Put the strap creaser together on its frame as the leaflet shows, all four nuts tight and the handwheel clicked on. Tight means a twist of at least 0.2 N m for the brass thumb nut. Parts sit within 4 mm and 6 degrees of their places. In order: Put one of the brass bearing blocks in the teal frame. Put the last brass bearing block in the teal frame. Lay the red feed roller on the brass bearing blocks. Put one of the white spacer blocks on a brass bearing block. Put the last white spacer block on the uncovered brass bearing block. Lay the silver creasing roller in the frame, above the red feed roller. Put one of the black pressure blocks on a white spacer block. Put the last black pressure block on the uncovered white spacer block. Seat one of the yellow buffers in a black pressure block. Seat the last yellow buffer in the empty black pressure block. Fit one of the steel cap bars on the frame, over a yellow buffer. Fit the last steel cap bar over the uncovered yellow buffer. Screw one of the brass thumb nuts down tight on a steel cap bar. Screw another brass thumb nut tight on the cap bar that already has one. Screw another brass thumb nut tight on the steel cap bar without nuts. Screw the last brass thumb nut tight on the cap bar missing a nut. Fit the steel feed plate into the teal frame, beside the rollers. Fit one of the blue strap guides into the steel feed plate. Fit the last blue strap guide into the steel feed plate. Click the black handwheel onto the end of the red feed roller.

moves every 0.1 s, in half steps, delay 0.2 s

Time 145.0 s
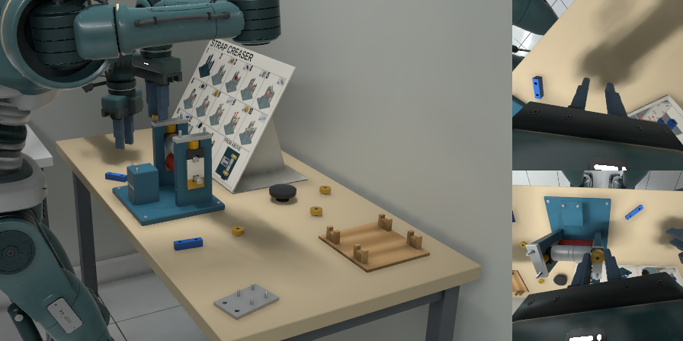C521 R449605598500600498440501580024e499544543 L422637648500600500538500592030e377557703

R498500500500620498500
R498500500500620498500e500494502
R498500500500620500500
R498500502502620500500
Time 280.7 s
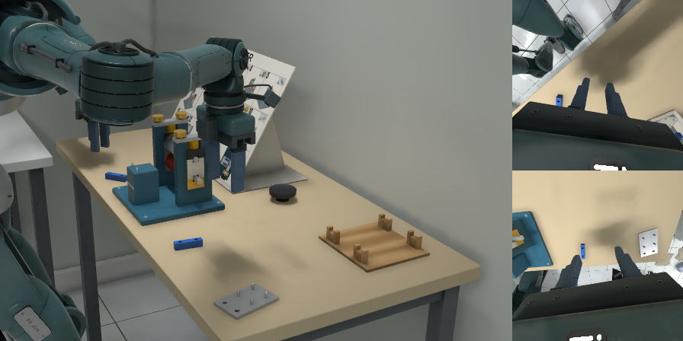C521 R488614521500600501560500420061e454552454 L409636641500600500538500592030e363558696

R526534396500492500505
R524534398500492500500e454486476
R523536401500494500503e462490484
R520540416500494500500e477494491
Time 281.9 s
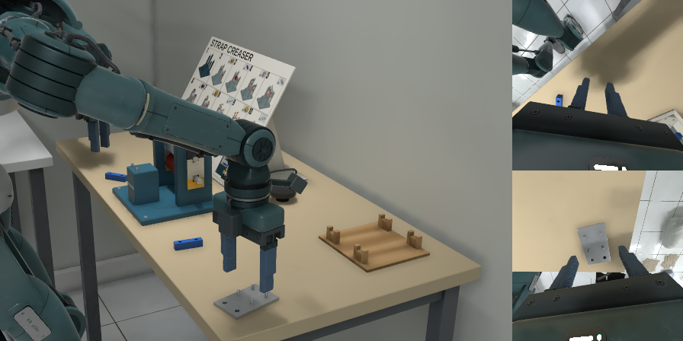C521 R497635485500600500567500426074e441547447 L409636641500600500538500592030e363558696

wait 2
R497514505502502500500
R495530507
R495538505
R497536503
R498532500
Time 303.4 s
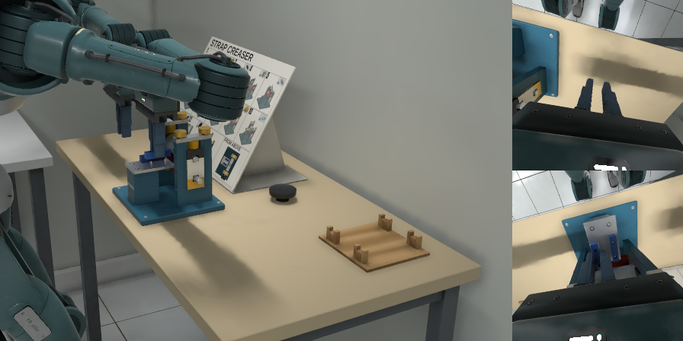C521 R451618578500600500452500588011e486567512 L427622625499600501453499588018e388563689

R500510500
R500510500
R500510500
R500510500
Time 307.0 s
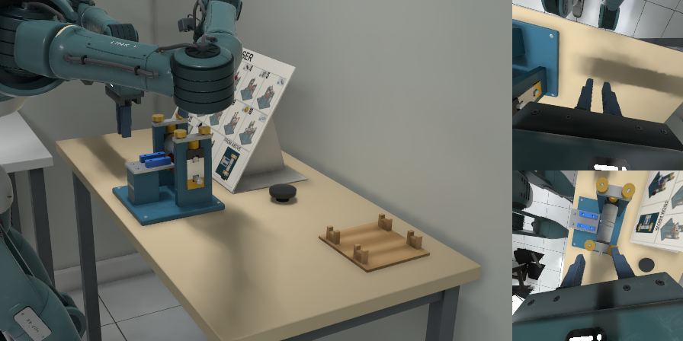C521 R471594573473593525568500573053e479558483 L427622625499600500453499588018e388563689

R548512495518566506500
R552514495520568506505
R554518494519566504500
R556522496521566501506
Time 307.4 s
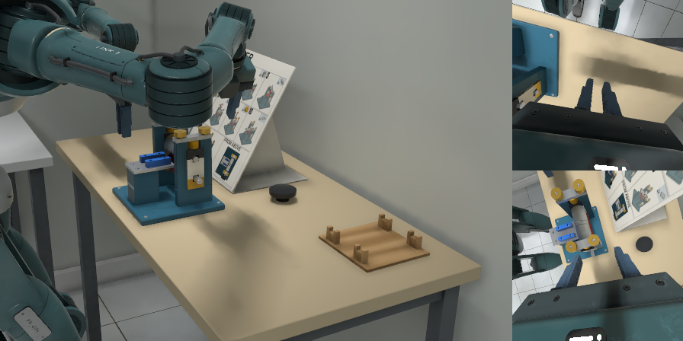C521 R482597572485587547595500531064e472559471 L427622625499600500453499588018e388563689

R557528499520566498500
R560534501520566496504
R558542503517560494500
R555550508515552495500
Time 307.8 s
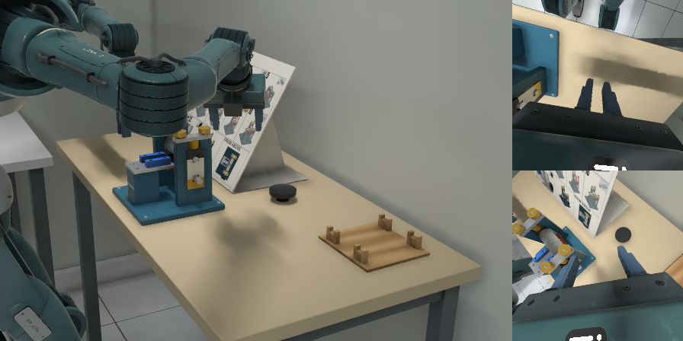C521 R494602571511579561598500482074e466560465 L427622625499600501453499588018e388563689

R545558517511538495500
R534562523507522496500e517532529
R526566527503512497500
R523568530500504498505
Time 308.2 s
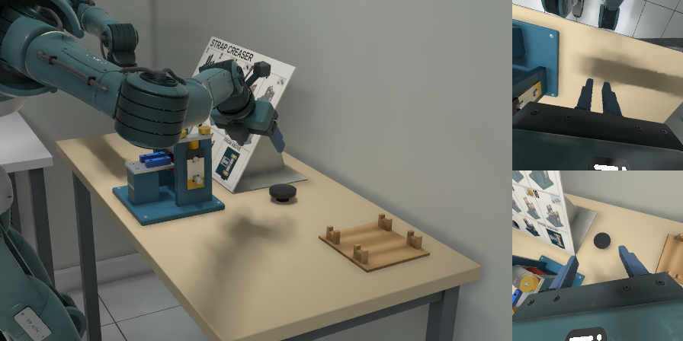C521 R504613574534572561587500451075e468566468 L427622625499600501453499588018e388563689

R519566529
R519564529
R515554523500500500497
R512540518
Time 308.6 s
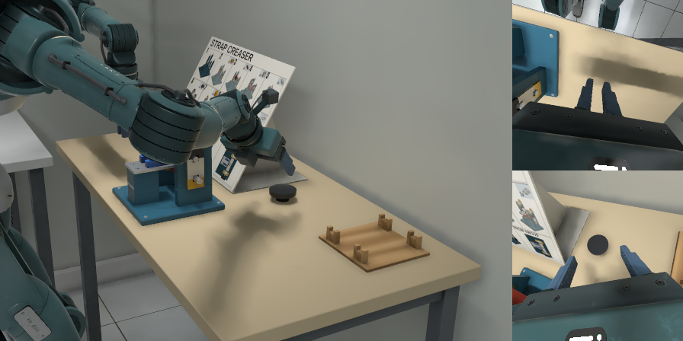C521 R509625579537571560586500448080e470572474 L427622625499600501453499588018e388563689

R507522511
R503510505
hold
R500502500
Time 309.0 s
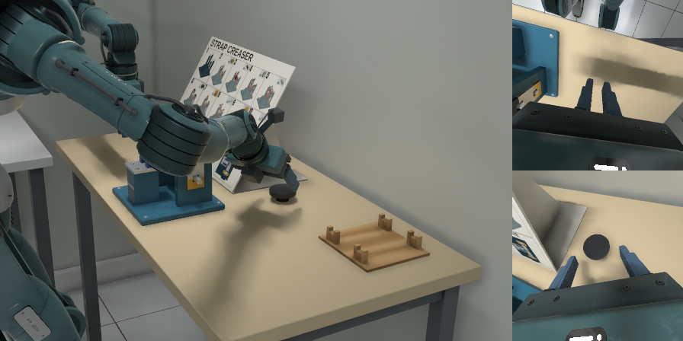C521 R511634584537571560586500448077e472578480 L427622625499600501453499588018e388563689

hold
hold
hold
R505512511502500500500
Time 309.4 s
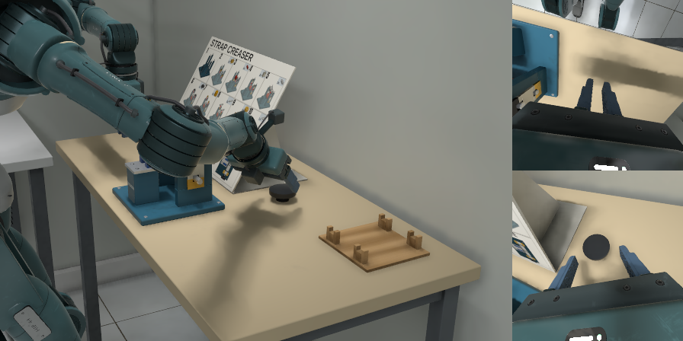C521 R511635584537571560585500448077e472578480 L427622625499600501453499588018e388563689

R510524525
R510528528
R514526526500502500500e510512528
R513526522
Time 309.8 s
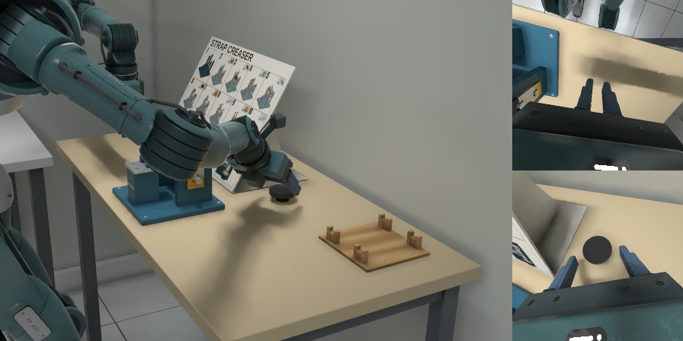C521 R513638587537570561586500448077e472580482 L427622625499600501453499588018e388563689

R512522518500500500472
R507514511
hold
hold
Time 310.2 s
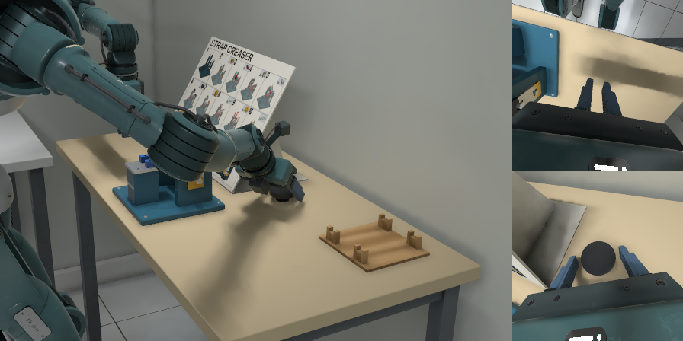C521 R515643591537571560585500448070e474583488 L427622625499600501453499588018e388563689

hold
hold
R500496498
R500474500
R500448500500502500490
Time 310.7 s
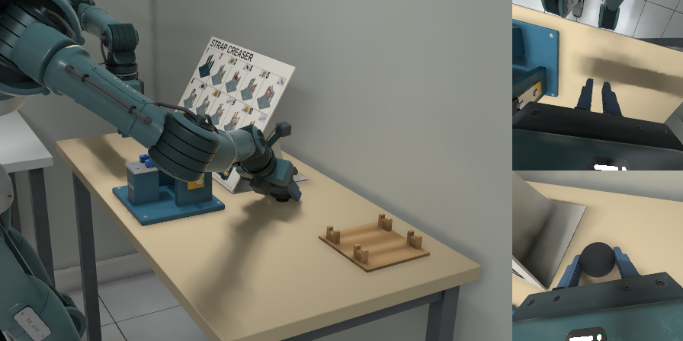C521 R515643592537571561585500448057e474583489 L427622625499600501453499588018e388563689

R494430493495510505500
R488428484488522511500
R480444476479536517500
R475468469475546524500e519484529
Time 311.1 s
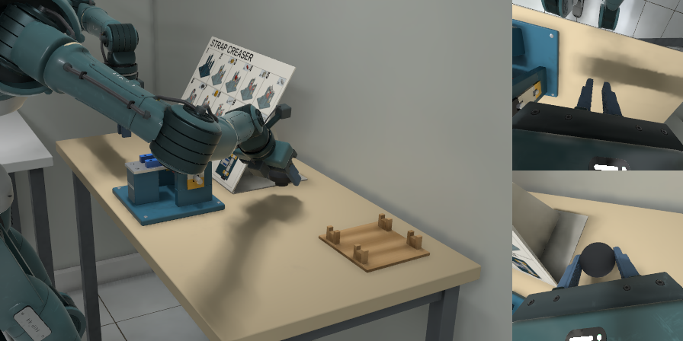C521 R514630590539574555581501441056e475578487 L427622625499600501453499588018e388563689

R470486466474552530500e520488536
R467496464475554534500
R463500463477554536500
R463502463482554537500
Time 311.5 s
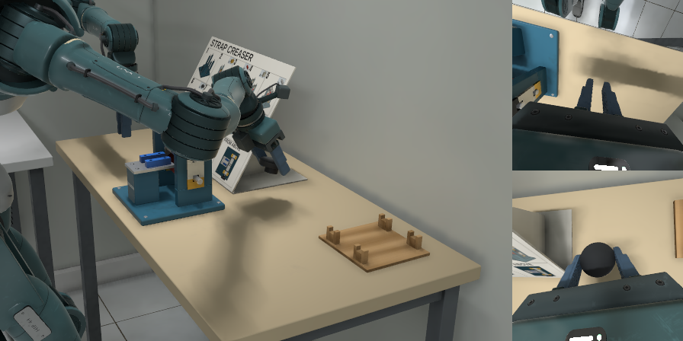C521 R509626583538588529559502419056e478576491 L427622625499600501453499588018e388563689

R462502466486554538500
R460502468489554541500
R458502468493554543500
R459500472497554542500
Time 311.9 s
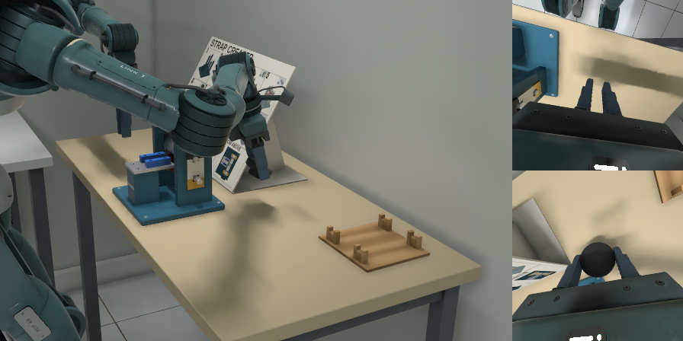C521 R500626575515599504518502402056e480577498 L427622625499600501453499588018e388563689

R459500472501554541500
R461498474505554540500
R462498478509552539500
R463496480513552538500
